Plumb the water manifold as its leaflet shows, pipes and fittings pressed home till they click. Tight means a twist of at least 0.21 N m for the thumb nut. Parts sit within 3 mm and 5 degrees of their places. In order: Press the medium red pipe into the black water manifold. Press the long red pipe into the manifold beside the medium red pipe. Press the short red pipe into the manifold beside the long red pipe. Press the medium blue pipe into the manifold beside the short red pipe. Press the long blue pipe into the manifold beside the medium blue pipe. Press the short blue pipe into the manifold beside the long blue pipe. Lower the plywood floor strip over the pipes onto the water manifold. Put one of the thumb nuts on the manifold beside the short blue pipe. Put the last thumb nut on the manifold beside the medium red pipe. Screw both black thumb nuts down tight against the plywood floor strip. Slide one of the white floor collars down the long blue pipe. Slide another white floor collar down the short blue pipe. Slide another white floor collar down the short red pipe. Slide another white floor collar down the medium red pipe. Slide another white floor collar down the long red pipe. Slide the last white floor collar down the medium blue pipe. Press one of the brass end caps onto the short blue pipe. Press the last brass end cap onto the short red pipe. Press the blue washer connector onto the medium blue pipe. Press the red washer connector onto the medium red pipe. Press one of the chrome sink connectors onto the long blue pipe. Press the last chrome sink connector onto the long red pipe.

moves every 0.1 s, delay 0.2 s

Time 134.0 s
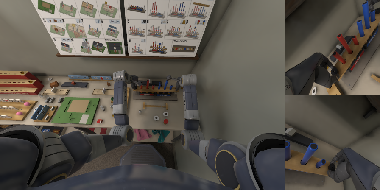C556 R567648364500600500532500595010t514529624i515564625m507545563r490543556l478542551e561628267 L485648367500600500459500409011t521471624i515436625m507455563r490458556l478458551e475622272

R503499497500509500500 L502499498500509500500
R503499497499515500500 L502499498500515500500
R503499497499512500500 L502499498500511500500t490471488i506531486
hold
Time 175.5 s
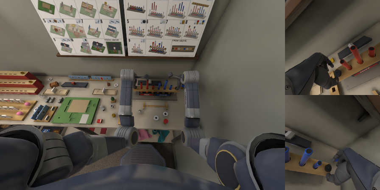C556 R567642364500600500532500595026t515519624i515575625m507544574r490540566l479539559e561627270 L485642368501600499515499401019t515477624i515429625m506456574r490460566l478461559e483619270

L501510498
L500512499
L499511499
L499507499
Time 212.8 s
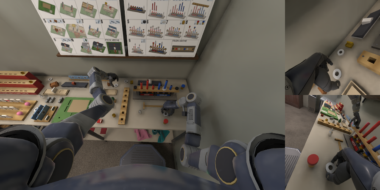C556 R544672322491598481409500541021t515520624i515569626m506543574r490540566l478539559e557632250 L438666393509599496458500409037t515489624i515417625m506456574r490460566l479461560e450605304

R508471509500508500500t501508498i501492498m500500497r500500497
R512463515500513500500t500504499i500496499m500500497r500500497l501500497
R514461521500516500500m500500497r500500497
R515463525500517500500m500500497l500501498
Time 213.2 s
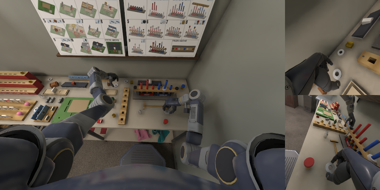C556 R548660326489598482415500552021t516520624i515568625m506544570r490540563l479539556e558632254 L438666393509599496458500409037t515489624i515417625m506456574r490460566l479461560e450605303

R514466528500517500500r500501498
R512467530500517500500
R510469533500517500500
R509472535500517499500
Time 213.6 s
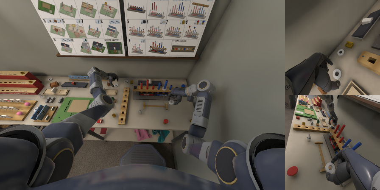C556 R553645338485598485431500573021t515520624i515568625m506544567r491541560l479540554e562629264 L438666393509599496458500409037t515489624i515417625m506456574r490460566l479461560e450605303

R506477538501517499500
R504481540501517500500e507487525
R500490537500515500500t500506499i501495499r499501499
R498499530501512500500t500507499i501494499m500501499l500501499
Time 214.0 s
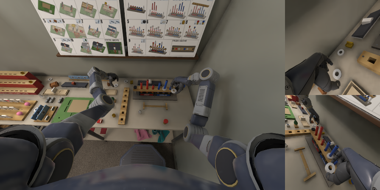C556 R556634356482598489453501588021t515520624i515568625m506544567r491541560l479540554e565623276 L438666393509599496458500409037t515489624i515417625m506456574r490460566l479461560e450605303

R497505518501506500500t500508499i501493498m500501498r500501498
R498507506t501509499i501491498m500500497r500501498l500501498
Rt501508499i501493498m500500497r500501498
R500502498t500505499i500496499m500500499
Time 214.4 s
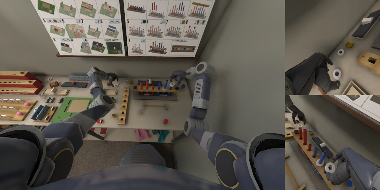C556 R556635365480598491462501593021t515520624i515568625m506544565r490542558l478541553e565621279 L438666393509599496458500409037t515489624i515417625m506456574r490460566l479461560e450605303

Rm500500501r500500501l500499501
R500500499m500500502
Rm500500502
R500501500
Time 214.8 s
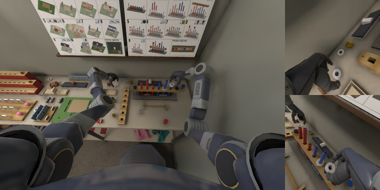C556 R556636365481598492462500593021t515520624i515569625m506544565r490542558l478541553e565621279 L438666393509599496458500409037t515489624i515417625m506456574r490460566l479461560e450605303

R500503500
R500506500
R500507499
R499507499
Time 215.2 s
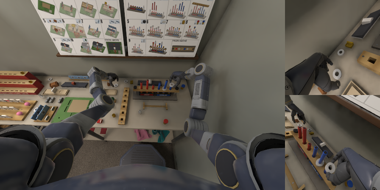C556 R556637365481598492462500593021t515520624i515569625m506544566r490542558l478541553e565622279 L438666393509599496458500409037t515489624i515417625m506456574r490460566l479461560e450605303

R500506499
R500503499
hold
hold
